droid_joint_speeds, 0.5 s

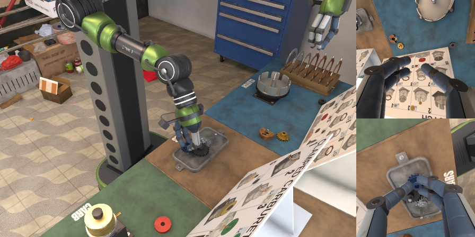R joints 3 -17 99 -19 -47 -148, 406 -259 59, -1 3 -100, -90 44 2, 6, tips 0 -13 144, 12 11 146, -12 11 146. L joints -7 24 86 -21 -94 -112, 636 156 263, 1 -29 -96, 45 86 -26, 18, tips 0 18 145, 12 -17 146, -12 -17 146. Torso joints 814. Base. Camera 686 -754 656, -40 64 -66, 85 53 -1

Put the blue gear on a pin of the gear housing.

[0.00, 0.01, -0.07, -0.02, 0.05, 0.02, 1.00, 0.000, 0.000, 0.000, 0.000, 0.000, 0.000, 0.000, 0.000, 0.000, 0.00, 0.00, 0.00, 0.00, 0.00, 0.00, 0.86, 0.000, 0.000, 0.000, 0.000, 0.000, 0.000, 0.000, 0.000, 0.000, 0.000, 0.000, 0.000, 0.000]
